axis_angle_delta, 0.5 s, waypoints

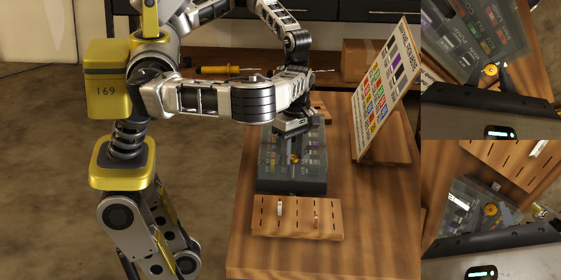R 396 -159 97, 0 0 -100, -81 -59 0, 37. L 433 120 97, 0 0 -100, -60 80 0, 37. Base. Camera 160 -1653 913, 2 89 -46, 100 -2 0

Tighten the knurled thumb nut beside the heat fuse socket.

right position: 0.0 0.0 0.0; rotation: 0.01 0.00 1.00 3.1; gripper: 0.0
left position: 0.0 0.0 0.1; rotation: 0.00 0.01 1.00 4.2; gripper: 0.0
base: 0.0 0.0 0.0
